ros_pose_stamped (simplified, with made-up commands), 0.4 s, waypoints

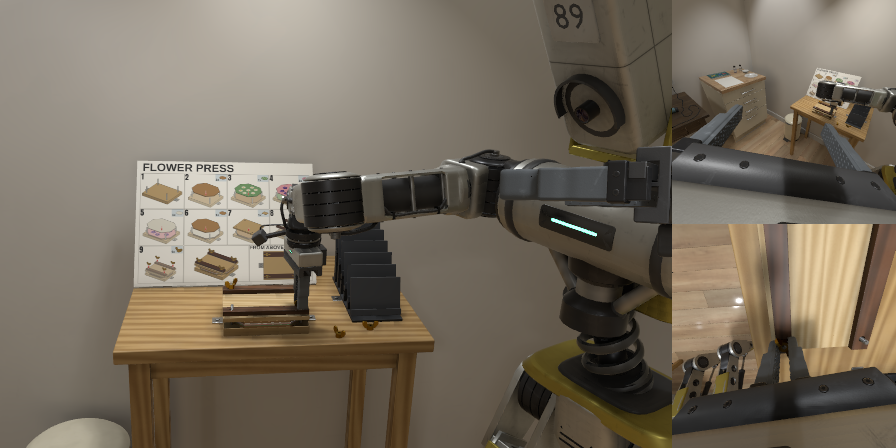R 254 -494 65, 0 0 -100, -18 -98 0, 13. L 410 202 473, 32 -93 -20, -94 -29 -20, 110. Base. Camera 787 512 576, -49 -82 -29, -86 50 5
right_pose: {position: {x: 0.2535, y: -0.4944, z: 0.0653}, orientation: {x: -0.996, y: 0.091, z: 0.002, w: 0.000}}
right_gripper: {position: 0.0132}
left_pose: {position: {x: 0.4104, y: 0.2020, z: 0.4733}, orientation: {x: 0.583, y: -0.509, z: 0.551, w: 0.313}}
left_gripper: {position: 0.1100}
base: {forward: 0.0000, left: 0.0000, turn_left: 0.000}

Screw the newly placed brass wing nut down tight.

right_pose: {position: {x: 0.2533, y: -0.4936, z: 0.0652}, orientation: {x: -0.855, y: 0.519, z: 0.002, w: -0.003}}
right_gripper: {position: 0.0000}
left_pose: {position: {x: 0.4103, y: 0.2024, z: 0.4732}, orientation: {x: 0.583, y: -0.509, z: 0.551, w: 0.313}}
base: {forward: 0.0000, left: 0.0001, turn_left: 0.000}
